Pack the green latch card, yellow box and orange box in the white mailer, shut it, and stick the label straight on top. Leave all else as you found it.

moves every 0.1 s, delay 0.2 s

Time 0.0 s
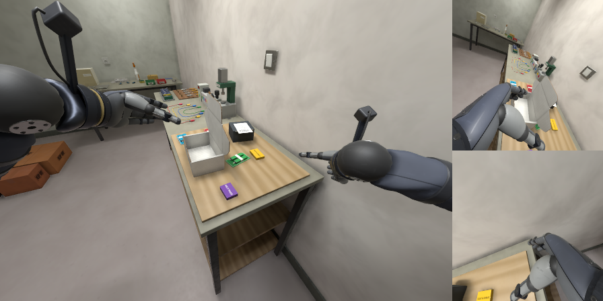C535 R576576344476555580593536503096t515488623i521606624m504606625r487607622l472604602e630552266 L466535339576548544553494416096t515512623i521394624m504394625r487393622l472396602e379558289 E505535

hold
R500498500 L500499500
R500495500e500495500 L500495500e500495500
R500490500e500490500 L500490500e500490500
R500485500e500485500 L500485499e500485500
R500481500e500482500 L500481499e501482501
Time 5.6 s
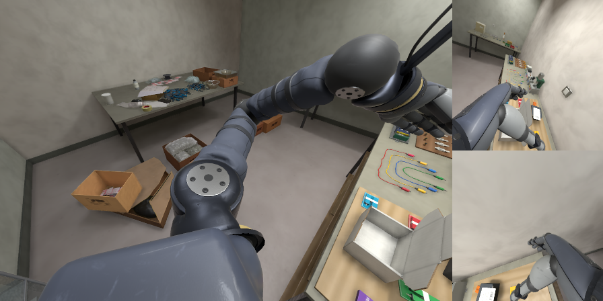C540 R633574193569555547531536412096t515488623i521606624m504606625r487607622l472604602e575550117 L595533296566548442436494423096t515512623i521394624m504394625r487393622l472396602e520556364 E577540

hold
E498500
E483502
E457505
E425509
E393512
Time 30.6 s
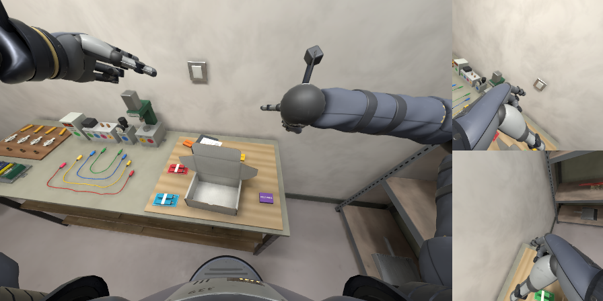C549 R545571353469555578592536511072t515488623i515606624m506544575r490540567l479539560e612544296 L457530338572548551560494421072t515512623i515395624m506457575r490460566l479461560e374553280 E500549

R501512502492497505500t500513501i500488501
R501516503489495507500t500512500i500487500
R501518503488495510500t500510500i500489500
R501518503488495512500t500502500i500497500
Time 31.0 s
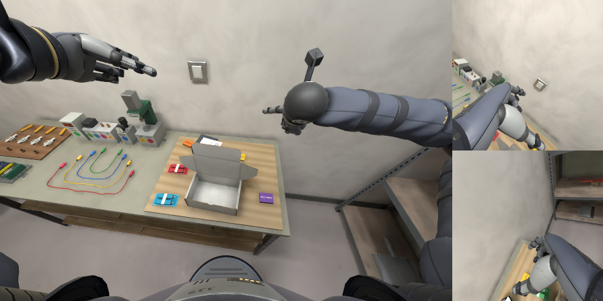C549 R545575353463559572590542511053t515500625i515593626m506544575r490540567l479539560e613545295 L457530338572548551560494421072t515512623i515395624m506457575r490460566l479461560e374553280 E500549

R501515503489495514500t500508500i500492500m500500498r500501498l500500498
R501513503490495515500t500501500i500498500m500500499r500500499l500500499
R501509503492495515500t500505500i500495500m500500499r500500499
R501506504493496516500t500499500i500501500m500500501r500500501l500500501
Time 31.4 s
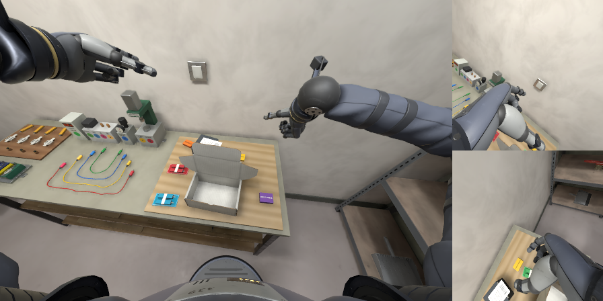C549 R545582354447562558580560509040t515509625i515583625m506544573r490540566l479539559e618550290 L457530338572548551560494421072t515512623i515395624m506457575r490460566l479461560e374553280 E500549

R502503505494498517500t499500500i500502500
R503499506496499518500t500499500
R505495508498499518500
R507493509499500518500
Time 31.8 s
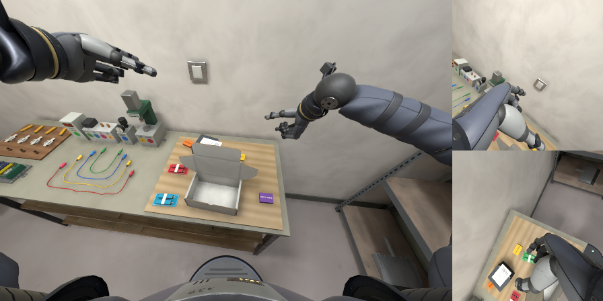C549 R545584356431552550562578505039t515509625i515583626m506544574r490540566l479539559e623554284 L457530338572548551560494421072t515512623i515395624m506457575r490460566l479461560e374553280 E500549

R508491510500501517500
R509490510502502515500
R508492508502502511500
R506495505501502507500
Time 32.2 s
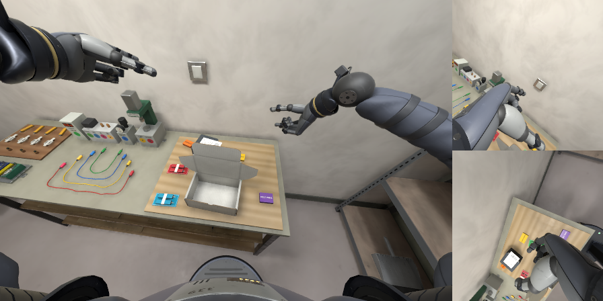C549 R547580360420533550540591505040t515509625i515584626m506544574r490540566l479539559e627557278 L457530338572548551560494421072t515512623i515395624m506457575r490460566l479461560e374553280 E500549

R502497502501501504500
R501499501
R500500500500500500500
hold
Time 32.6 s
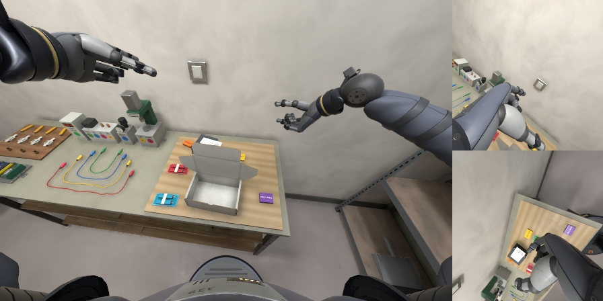C549 R549578362418524553531595506040t515509625i515584626m506544574r490540566l479539559e629558274 L457530338572548551560494421072t515512623i515395624m506457575r490460566l479461560e374553280 E500549

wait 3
R498500499500500501500
R494500498498500504500
R488500497496500509500e499499502
R481499495495500514500e500500500
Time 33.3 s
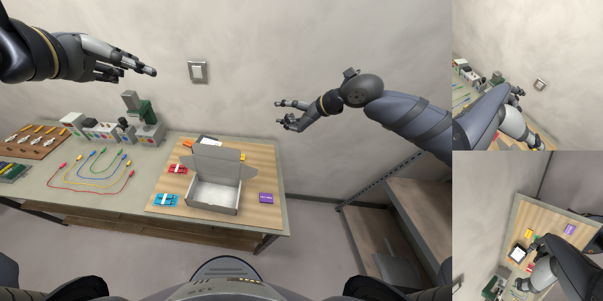C549 R549578362418523553531595506040t515509625i515584626m506544574r490540566l479539559e629558274 L457530338572548551560494421072t515512623i515395624m506457575r490460566l479461560e374553280 E500549

R475498493493501519500e499503501
R470496491490502524500e498507502
R469494491487503528500e498509502
R470491494484505532500e498509502
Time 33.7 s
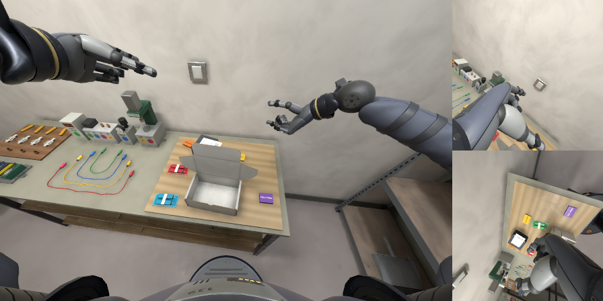C549 R540577360415508552508600497040t515509625i515584626m506544574r490540566l479539559e629559275 L457530338572548551560494421072t515512623i515395624m506457575r490460566l479461560e374553280 E500549

R472490497480508535500e497509503
R477490501477511537500e497509503
R484490505475514537500e497511502
R491495511472516537500e497512502
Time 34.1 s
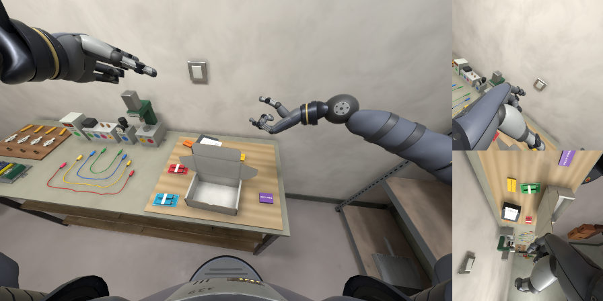C549 R527572358423483562459587474040t515509625i515584626m506544574r490540566l479539559e627563276 L457530338572548551560494421072t515512623i515395624m506457575r490460566l479461560e374554280 E500549

R498503516469518536500e496513502
R505513519466521534500e496514501
R510523519464523531500
R514534517464524528500
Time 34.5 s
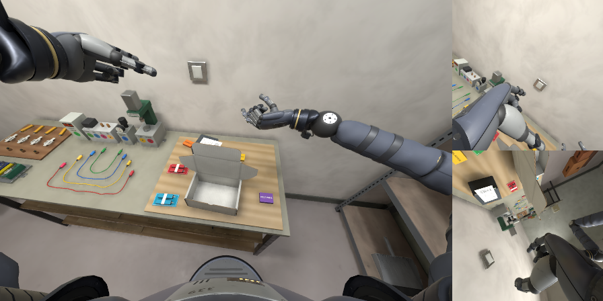C549 R526572365454481587415538463040t515509625i515584626m506544574r490540566l479539559e626567277 L457530338572548551560494421072t515512623i515395624m506457575r490460566l479461560e374554280 E500549

R516542514464524524500e496515500
R516548508465523520500e496514500
R515551501466521517500
R513550495469519514500
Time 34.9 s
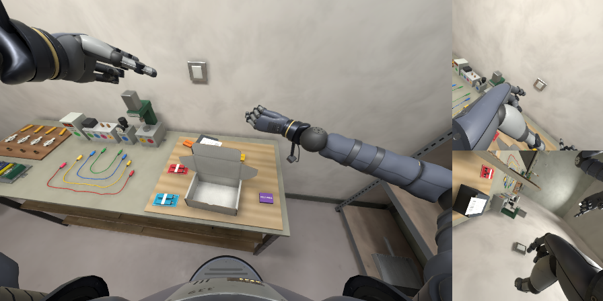C549 R533588372488520597401486491040t515509625i515584626m506544574r490540566l479539559e625572278 L457530338572548551560494421072t515512623i515395624m506457575r490460566l479461560e374553280 E500549

R511546491472517510500
R509541488476514507500e497507500
R507533488481511505500e498507499
R505524489486508503500e499505499
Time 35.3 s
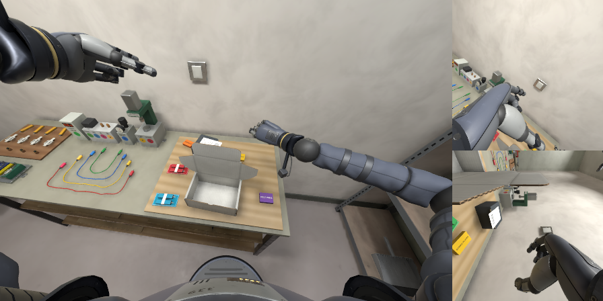C549 R539611369505559580408472527040t515509625i515584626m506544574r490540566l479539559e623576278 L457530338572548551560494421072t515512623i515395624m506457575r490460566l479461560e374553280 E500549

R503514493491505502500
R501506497
R500502499499501500500
R500500500
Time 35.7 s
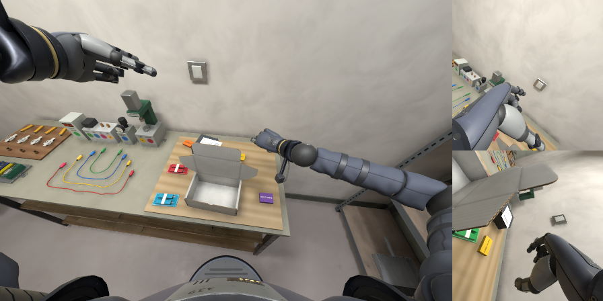C549 R541620364510573567413473542040t515509625i515584626m506544574r490540566l479539559e623578277 L457530338572548551560494421072t515512623i515395624m506457575r490460566l479461560e374553280 E500549

hold
hold
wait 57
R498501499498499499500
R495502499495498499500
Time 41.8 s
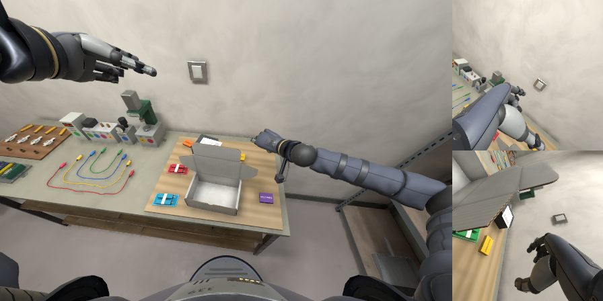C549 R541620364510573567413474542040t515509625i515584626m506544574r490540566l479539559e623578277 L457530338572548551560494421072t515512623i515395624m506457575r490460566l479461560e374553280 E500549

R490505499491496499500
R485508499487494498500
R483509499485492498500
R482510498484492498500
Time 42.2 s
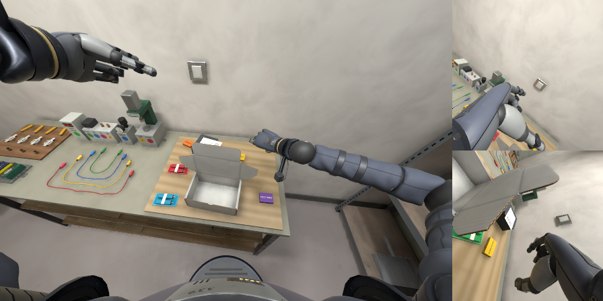C549 R539622364509578562412477541040t515509625i515584626m506544574r490540566l479539559e621576281 L457530338572548551560494421072t515512623i515395624m506457575r490460566l479461560e374553281 E500549

R483512498484492499500
R483513498484491499500
R484514499484490500500
R484514499484490500500
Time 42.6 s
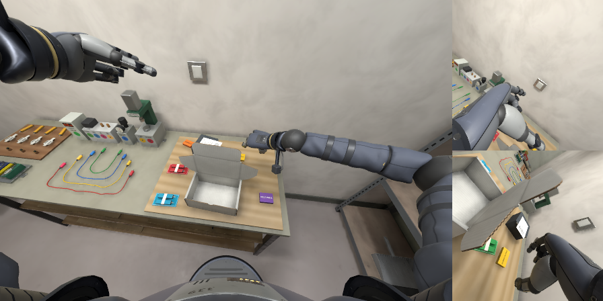C549 R531627363505590544407488534040t515509625i515584626m506544574r490540566l479539559e616568291 L457530338572548551561494421072t515512623i515395624m506457575r490460566l479461560e374553280 E500549

R484515500485491500500
R484515499485491500500
R485514499484490500500
R486513500484490500500
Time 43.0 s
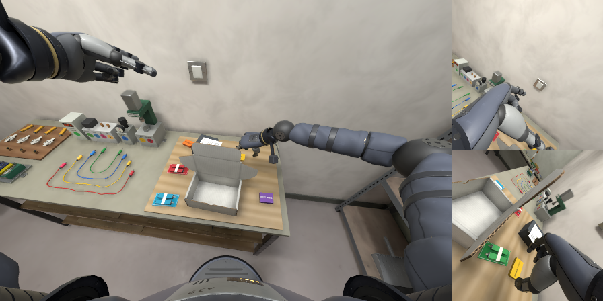C549 R525633362501597523403495523040t515509625i515584626m506544574r490540566l479539559e607565299 L457530338572548551561494421072t515512623i515395624m506457575r490460566l479461560e374553280 E500549

R487514501485490500500e467512516
R487515501485490500500
R489516501486491499500
R491516501487492499500
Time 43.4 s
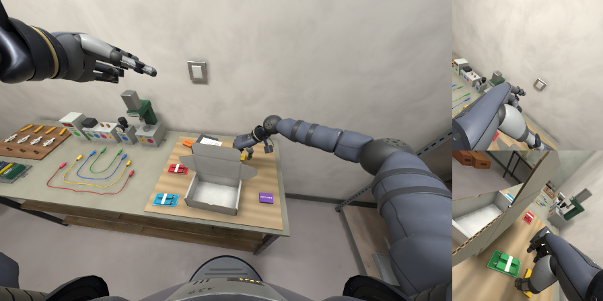C549 R518640361499600500400499509040t515509625i515584626m506544574r490540566l479539559e595571306 L457530338571548551561494421072t515512623i515395624m506457575r490460566l479461560e374553280 E500549

R495514500491493499500
R498511500494495499500
R500506500
hold
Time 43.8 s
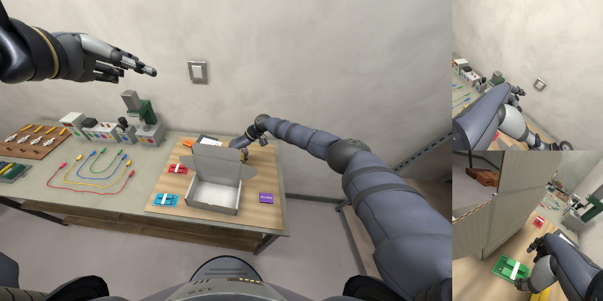C549 R515646361500598482400500496040t515509625i515584626m506544574r490540566l479539559e579577311 L457530338572548551561494421072t515512623i515395624m506457575r490460566l479461560e374553280 E500549

hold
hold
hold
hold
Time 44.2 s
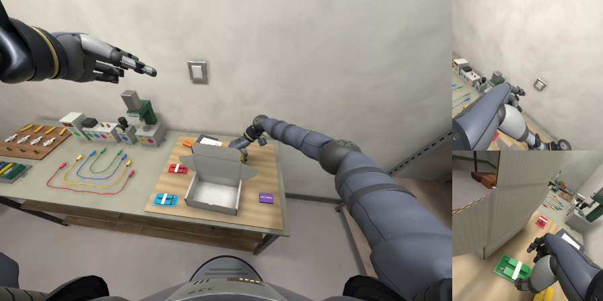C549 R514648361501598479400500494040t515509625i515584626m506544574r490540566l479539559e576578311 L457530338572548551560494421072t515512623i515395624m506457575r490460566l479461560e374553280 E500549

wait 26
R500505499 L500505504500501502500t500498500i500504501
R500511499 L499511508500503505500t500490502i500516502
R500520498 L499520516500505509500t500487501i500517501
R500526498 L498528523500506513500t500486500i500513500
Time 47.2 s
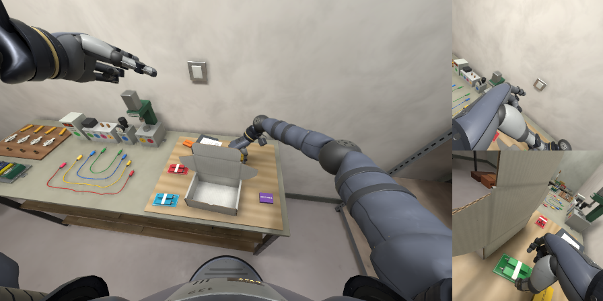C549 R515648361501598479400500494040t515509625i515584626m506544574r490540566l479539559e576578311 L457531339571549551560495420070t515512623i515396624m506457575r490460566l479461560e374554280 E500549

R500528497 L498535526499508515500t500489500i500504500
R501525498t500503500i500496500 L498538527500508516500t500497500i500502500
R501518498t500511500i500488500 L498539527501508517500t500495500i500509500m500500499r500500499l500500499
R500512498 L499539526501509517500i500503500r499500500l501500500
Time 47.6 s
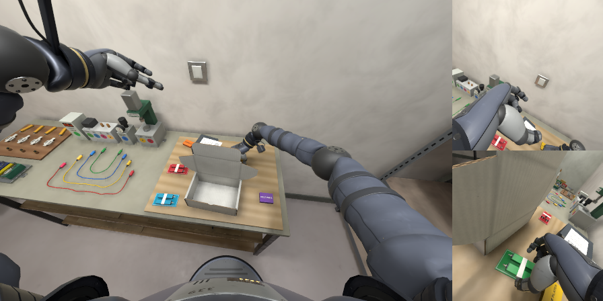C549 R514658360501598479400500494040t515509625i515584626m506544574r490540566l479539559e572584310 L456543347566561544552504415045t515495624i515413625m506457575r490460566l479461560e374558280 E500549

Rt500510500i500494500 L499540526500509516500t500495500i500501500
R501502500t500500499 L499540526500509516500e504508505
Rt500506499i500491499m500500498r500500498l500500499 L498540526501508516500m500500501
R500501500t500512498i501485497m500500497r500500497l501500497 L498540526502508516500r501500500
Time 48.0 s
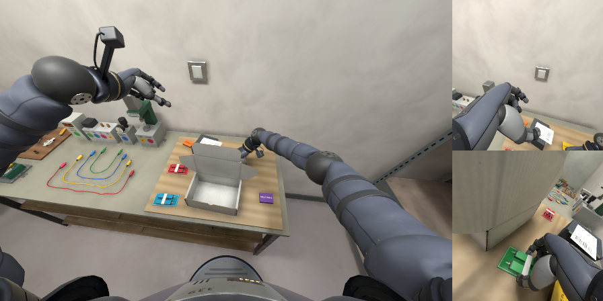C549 R515664359501598479400500494028t515517625i515575626m506544574r490540566l479539559e569587309 L455560358555575536538516409039t515491624i515418625m506457574r490460566l479461560e375563281 E500549

Rt501515497i502484496m500500497r500500497 L499540526501509516500
R500499500t501517497i502483496m500500497r500500497l501501497 L499540526501509516500
R501494501m500500497r500500497e503493502 L499540526501509516500
R500486502m500500497r500500497l500500498 L498540525501509516500
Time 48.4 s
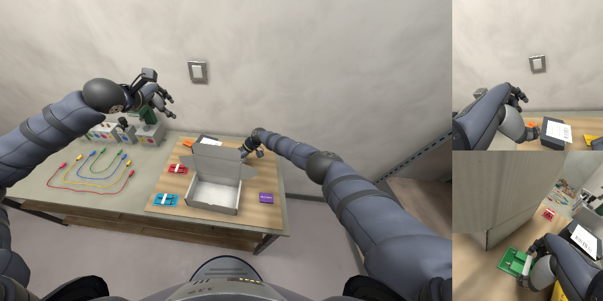C549 R515664359501598479400500494027t515517624i515573625m506544571r490540564l479539557e570587309 L454578369540586531521525405037t515489624i515417625m506457575r490460566l479461560e378567284 E500549

R500474503m500500497r500500497l500500498 L498539525501509516500
R499467502 L498540525501509516500e514506514
R500471502m500500497r500501497l500501498 L499540526500509516500
R500480501 L499539526499509516500
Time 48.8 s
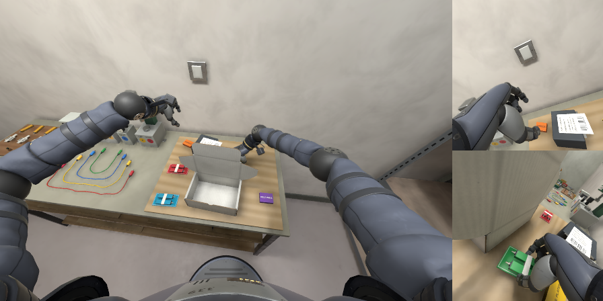C549 R515658360501598479400500494027t515517624i515573625m506544568r490540560l479540554e572583310 L453595380523593528501529404037t515489624i515417625m506457575r491460566l479461560e383572289 E500549

R500490501m501500497l500501498 L500540526499509516500
Rm500501498r500501499 L499539526499509516500
R500500500 L499540525498508516500
L499540524497508516500
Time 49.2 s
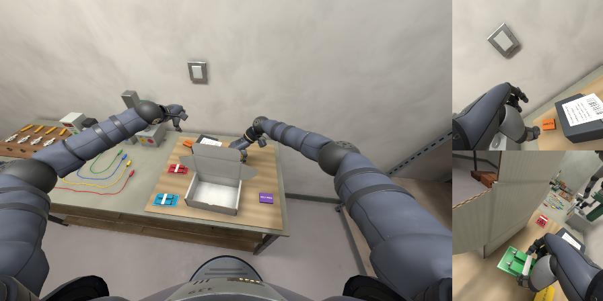C549 R515649361501598480400500495027t515517624i515573625m506544564r490541557l478541552e576579311 L452613391504597525481525405037t515489624i515417625m506457575r491460566l479461560e391575296 E500549

Rr499501499l500501499 L500540523497509516500e530503520
L499540521497509516500
L498540518496508515500
L498538514496507514500
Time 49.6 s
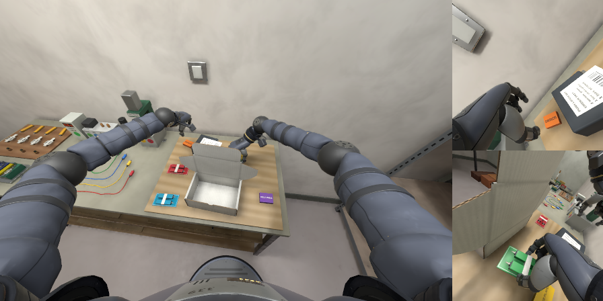C549 R515649361501598479400500494027t515517624i515573625m506545563r490542557l478541551e576579311 L451631402483596522464515408037t515489624i515417625m506457575r491460566l479461560e403577304 E500549

L498529509497506511500
L498519505499504507500
L498508502
hold
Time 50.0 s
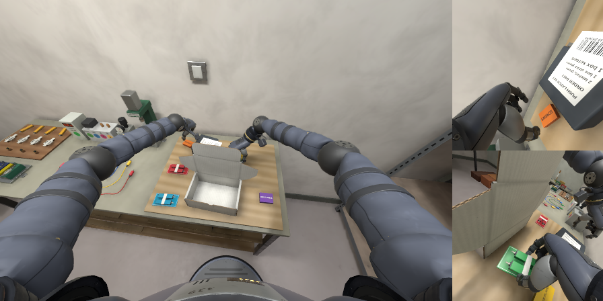C549 R515649361501598479400500494027t515517624i515573625m506545563r490542556l478542550e576579311 L449646408467592520452501412037t515489624i515417625m506457575r491460566l479461560e417580310 E500549

L500499499500500500500
hold
R500499500 L500501500
R498493499500502500500 L499505501
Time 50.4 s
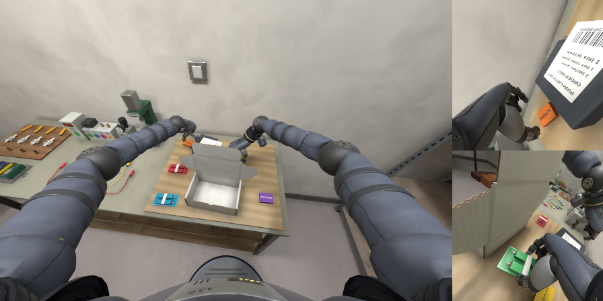C549 R515649361501598479400500494027t515517624i515573625m506545563r490542556l478542550e576579311 L449648408465591520451500413037t515489624i515417625m506457575r491460566l479461560e419581310 E500549

R496484499500505500500 L498510501
R494471500500509500500e518482500 L497519501
R492459502500512500500e520474501 L496526502
R492450504500515500500 L496527502
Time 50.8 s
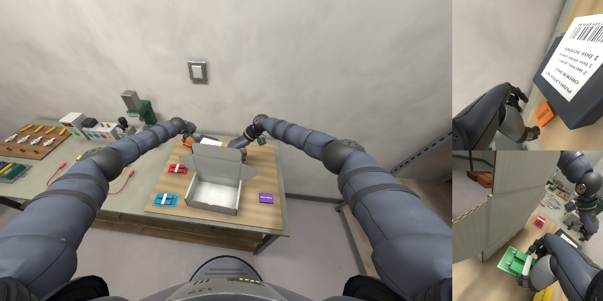C549 R513644361500598479400500499027t515517624i515573625m506545563r490542556l478542550e578577311 L448651409465591520451500413037t515489624i515417625m506457575r491460566l479461560e420582310 E500549

R493447507500516501500 L496523502t500496500i500504500
R494446509501516501500 L497517501t500489500i500512500
R495447509501516500500e511467500 L498512500t500489500i500512500
R496446507500517500500e510464499 L499505501t500490500i500507500
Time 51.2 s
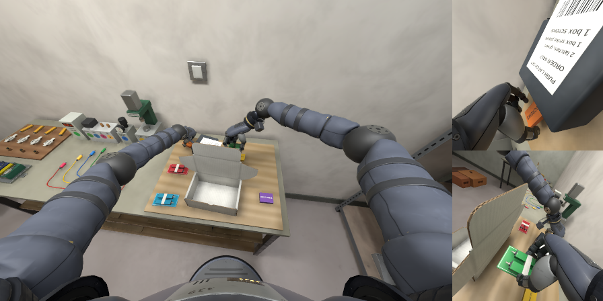C549 R510623363495598480402500521027t515517624i515573625m506545563r490542556l478542550e586566311 L446662410465591520451500413034t515487624i515420625m506457575r491460566l479461560e426586310 E500549

R495447502500517500500e512464495 L499502500t500502500i500502500
R493450493501518500500e515463492 Lt500497499i501506499m500500499r499500499l500500499
R491455483501518500500e515462490 Lt501491498i502512498m500500497r500500497l500500498
R488461471501518500500e515460487 Lt501485497i502516496r500500497l500500497
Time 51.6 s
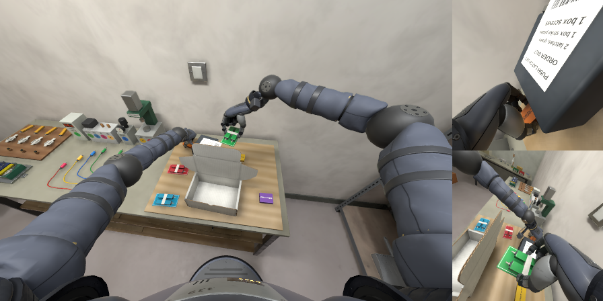C549 R508601365491598483410500545027t515517624i515573625m506545563r490542556l478542550e591552310 L446665410465591520451500413023t515480625i515427626m506457575r491460566l479461560e430588310 E500549

R485469460501517500500e513459485 L500498500m500500497r500500497
R483479453501516500500 L501493499t501484497i501516496m500500497r500500497l501500497
R483488449501516500500 L503485499m500500497r500500497
R482499448501516501500 L504475498m500500497r500500497l501499498
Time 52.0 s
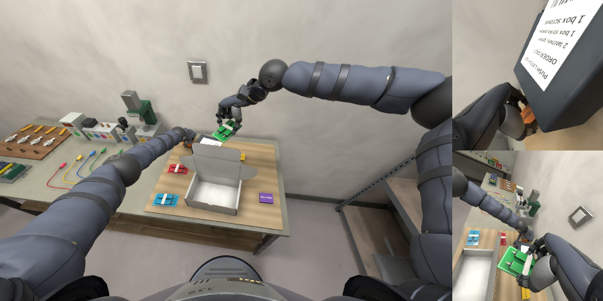C549 R502586352487599488425498566027t515517624i515573625m506545563r490542556l478542550e597534305 L446664410464591520451500413021t515479624i516430625m506457571r490460563l479461557e429588310 E500549

R482508449500515501500 L505468497m500500497r500500497l500500498e477483501
R483520453500515500500 L504471497
R485530459500516500500 L503481498m500500497r500499498l500500498
R488541470500516501500 L502491499
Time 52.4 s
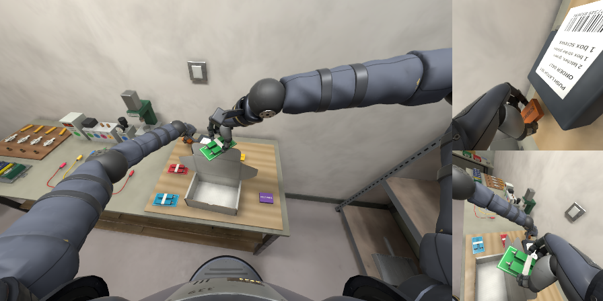C549 R494586331485599493441496581027t515517624i515573625m506545563r490542556l478542550e595522302 L448653409464591521451500413021t515479624i515430625m506457567r491460559l479460554e422583310 E500549

R491547481500516501500
R494551492500515502500e474537521 Lm500499498r499499499l500499499
R496553499500513502500e477540517
R498554504499512501500e482542513 L500500500
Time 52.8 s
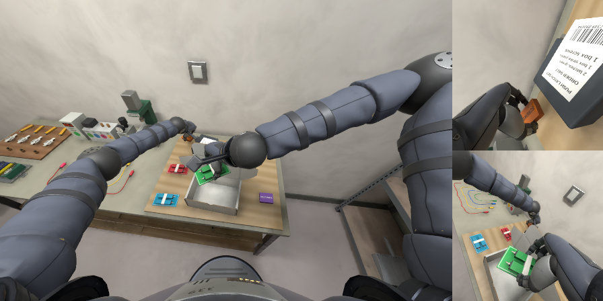C549 R489604319483599498461496592027t515517624i515573625m506545563r490542556l478542550e584529309 L449649408465591520451500413021t515479624i515430625m506457564r491459558l479460552e419581310 E500549

R499553508499513501500e483545509 Lm500499499r500499499l500499499
R501553512499513501500e486543506
R501551513498513501500e489540503
R501545511497511501500e491536500
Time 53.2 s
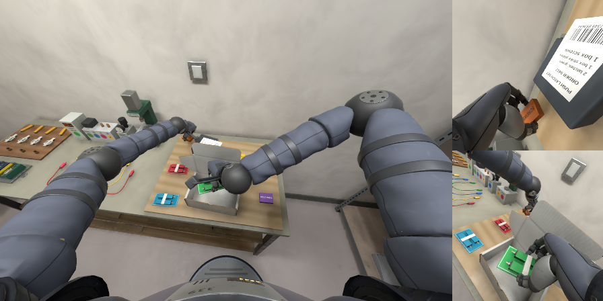C549 R488627322481598500479496598027t515517624i515573625m506545563r490542556l478542550e576547315 L449649409465591520451500413022t515479624i515430625m506455563r490458556l478459551e419581310 E500549

R500538508497509501500
R499536504e497536495
R497537500e498539493
R497534499e498535492
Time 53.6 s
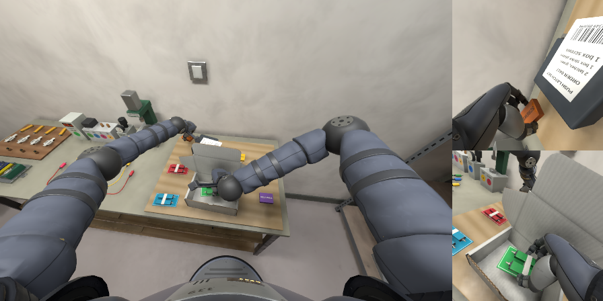C549 R489646326479598499494500600027t515517624i515573625m506545563r490542556l478542550e572562316 L449650409465591520451500413022t515479624i515430625m506455562r490458556l478459551e419581310 E500549

R497530500500500500500e500534490
R498522500
R500515499t500513498i502487498r500501500
R499506500t500504500i501496500
